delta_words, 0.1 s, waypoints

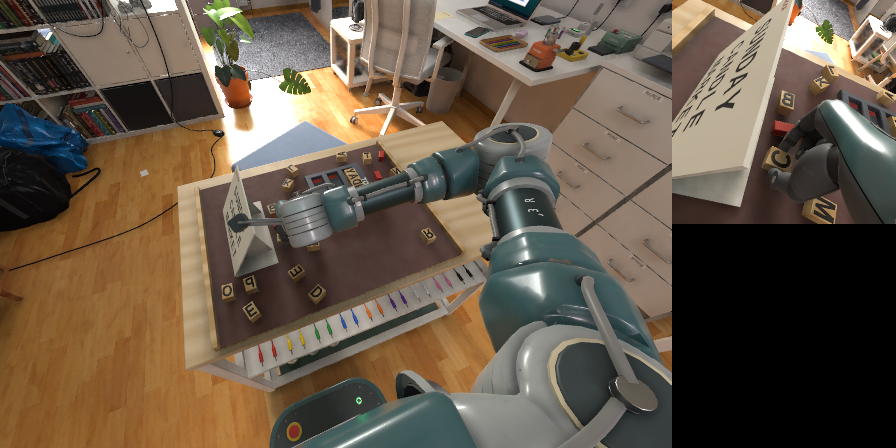R -123 517 337, -21 98 -4, -20 0 98, 9, tips 15 30 124, 15 65 125, 6 43 74, -10 40 66, -21 39 59. Base. Camera 549, 0 81 58, 100 0 0

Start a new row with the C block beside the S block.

R up 20 tipaway 0 close 9t501506498i501494498m500500499r500500500l500500499 B500500500
